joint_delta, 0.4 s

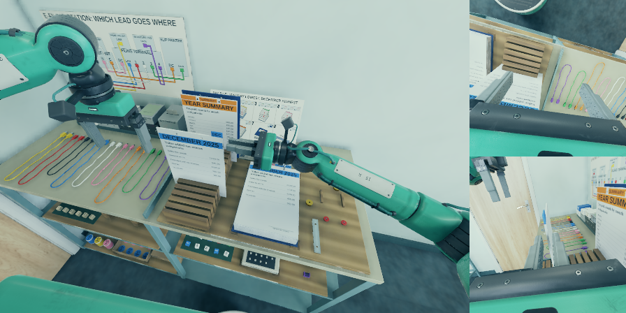R joints 59 33 -71 105 -46 20 -68, 554 89 306, 9 100 0, 100 -9 0, 16. L joints 115 69 -94 124 109 -101 57, 435 324 379, 0 0 -100, 0 100 0, 110. Torso joints 705. Base. Camera 136 14 679, 70 11 -70, 16 -99 0

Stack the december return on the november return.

R514471482484490482511500 B500500500
